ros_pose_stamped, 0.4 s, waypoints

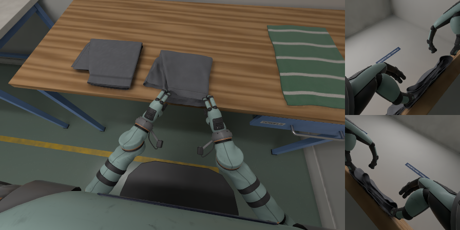R 416 -66 839, 82 29 -49, 46 17 87, 37, tips 12 15 105, 18 64 105, 3 64 105. L 421 81 840, 80 -32 -50, -46 19 -87, 38, tips 12 -14 105, 18 -64 105, 3 -65 105. Base. Head 8 55. Camera 148 9 1302, 42 8 -91, 14 -99 -2
right_pose: {position: {x: 0.4156, y: -0.0662, z: 0.8393}, orientation: {x: 0.497, y: 0.707, z: 0.412, w: 0.290}}
right_gripper: {position: 0.0366}
right_thumb: {thumb_x: 0.0123, thumb_y: 0.0148, thumb_z: 0.1046}
right_index: {index_x: 0.0178, index_y: 0.0637, index_z: 0.1054}
right_middle: {middle_x: 0.0034, middle_y: 0.0644, middle_z: 0.1054}
left_pose: {position: {x: 0.4207, y: 0.0807, z: 0.8397}, orientation: {x: -0.483, y: 0.718, z: -0.415, w: 0.281}}
left_gripper: {position: 0.0375}
left_thumb: {thumb_x: 0.0122, thumb_y: -0.0144, thumb_z: 0.1046}
left_index: {index_x: 0.0179, index_y: -0.0643, index_z: 0.1052}
left_middle: {middle_x: 0.0032, middle_y: -0.0646, middle_z: 0.1051}
base: {forward: 0.0000, left: 0.0000, turn_left: 0.000}
head: {pan: 0.140, tilt: 0.962}

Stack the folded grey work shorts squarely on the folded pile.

right_pose: {position: {x: 0.3871, y: -0.0773, z: 0.8478}, orientation: {x: 0.506, y: 0.717, z: 0.393, w: 0.275}}
right_gripper: {position: 0.0440}
right_thumb: {thumb_x: 0.0123, thumb_y: 0.0117, thumb_z: 0.1046}
right_index: {index_x: 0.0178, index_y: 0.0678, index_z: 0.1054}
right_middle: {middle_x: 0.0034, middle_y: 0.0679, middle_z: 0.1054}
left_pose: {position: {x: 0.3917, y: 0.0942, z: 0.8478}, orientation: {x: -0.491, y: 0.728, z: -0.397, w: 0.269}}
left_gripper: {position: 0.0434}
left_thumb: {thumb_x: 0.0122, thumb_y: -0.0114, thumb_z: 0.1046}
left_index: {index_x: 0.0179, index_y: -0.0675, index_z: 0.1052}
left_middle: {middle_x: 0.0032, middle_y: -0.0676, middle_z: 0.1051}
